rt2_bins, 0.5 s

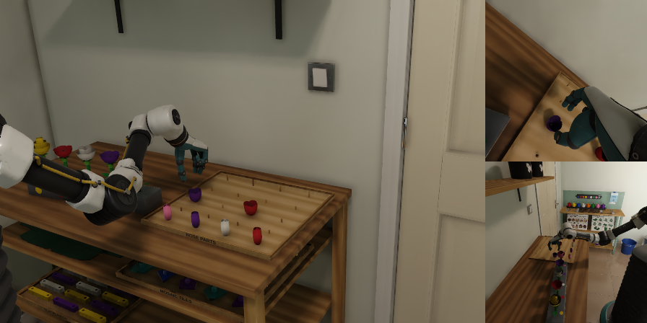R 559 -528 101, -1 0 -100, 80 -59 -1, 50, tips 15 14 125, 24 80 126, 6 79 125, -10 40 66, -21 39 60. Base. Camera -880 -610 693, 93 -5 -37, -7 -100 -5

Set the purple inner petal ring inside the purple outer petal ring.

0 127 124 113 128 127 127 122 128 128 128 128 128 128 128 128 128 128 128 128 128 128 128 128 128 128
